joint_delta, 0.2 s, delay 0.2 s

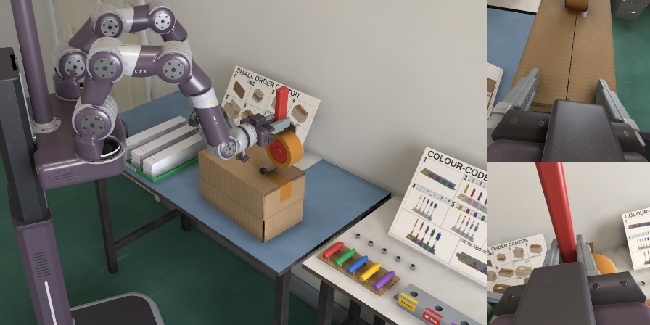R joints 18 18 64 81 -38 -76 13, 581 -218 1144, 95 32 0, 32 -95 -4, 26. L joints 0 48 31 88 -81 -51 16, 491 16 964, 25 -77 -59, -95 -31 0, 94. Torso joints 826. Base. Camera -119 -1647 2014, 32 78 -54, 93 -37 0

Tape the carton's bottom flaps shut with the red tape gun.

R408449542547592486376474 L496506500496501511501500 T499 B500500500
